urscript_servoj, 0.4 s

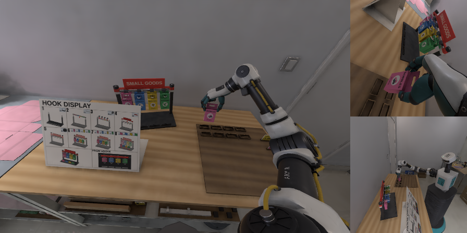R joints 39 73 92 96 -93 -41, 463 -501 190, 6 -7 -100, 66 75 -1, 52, tips 15 13 124, 24 80 125, 7 79 125, -11 43 56, -22 41 51. Torso joints 250. Base. Head -31 33. Camera 127 -51 539, 65 -43 -62, -51 -86 6
servoj([0.6860, 1.2735, 1.6118, 1.6842, -1.6267, -0.7127])
rq_move(118)
set_thumb([0.015, 0.013, 0.124])
set_index([0.024, 0.080, 0.125])
set_middle([0.007, 0.079, 0.125])
set_ring([-0.011, 0.043, 0.056])
set_little([-0.022, 0.041, 0.051])
set_torso([0.250])
set_base([0.000, 0.000, 0.0000])
set_head([-0.5379, 0.5679])

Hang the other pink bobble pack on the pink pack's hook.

rq_move(158)
set_thumb([0.016, 0.023, 0.124])
set_index([0.024, 0.077, 0.125])
set_middle([0.007, 0.073, 0.124])
set_base([-0.008, -0.011, 0.2355])
